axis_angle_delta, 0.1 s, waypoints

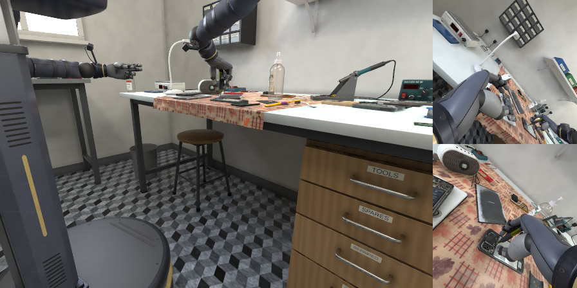R 546 -191 817, 15 -1 -99, 97 -20 15, 23, tips 15 28 124, 24 66 125, 6 66 125, -10 41 64, -21 39 57. L 471 229 905, 29 -96 0, -96 -29 0, 35, tips 15 -22 124, 24 -72 125, 6 -72 125, -10 -40 66, -22 -39 59. Base. Camera -283 -670 856, 82 49 -29, 52 -86 0

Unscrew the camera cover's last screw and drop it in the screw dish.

right position: 0.0 0.2 -0.4; rotation: -0.02 0.01 -1.00 28.6; gripper: 2.3; thumb: 0.0 0.0 0.0; index: 0.1 0.1 -0.1; middle: 0.0 0.0 0.0; ring: 0.0 0.0 0.1; little: 0.0 -0.1 0.2
left position: 0.1 0.0 0.0; gripper: 3.5; thumb: 0.0 -0.1 0.0; index: 0.0 0.0 0.0; middle: 0.0 0.0 0.0; ring: 0.0 0.0 0.0; little: 0.0 0.0 -0.1
base: 0.0 0.0 0.0
